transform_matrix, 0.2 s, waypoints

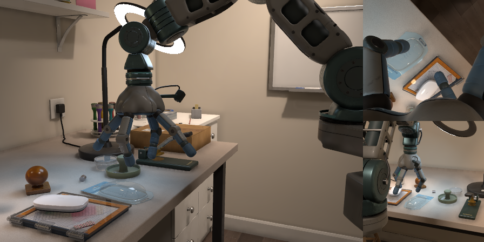R 436 -412 107, 1 8 -100, 73 68 6, 71, tips 0 -46 157, 124 0 138, 0 45 157, -124 0 138. Camera 638 340 316, -37 -92 -16, -93 37 0
matrix: -0.684 0.730 0.009 0.436 0.728 0.681 0.083 -0.412 0.055 0.064 -0.996 0.107; gripper: 0.071; thumb: 0.000 -0.046 0.157; index: 0.124 0.000 0.138; middle: 0.000 0.045 0.157; ring: -0.124 0.000 0.138

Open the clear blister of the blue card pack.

matrix: -0.580 0.815 0.002 0.480 0.815 0.580 0.004 -0.472 0.002 0.004 -1.000 0.075; gripper: 0.072; thumb: 0.000 -0.045 0.157; index: 0.123 0.000 0.139
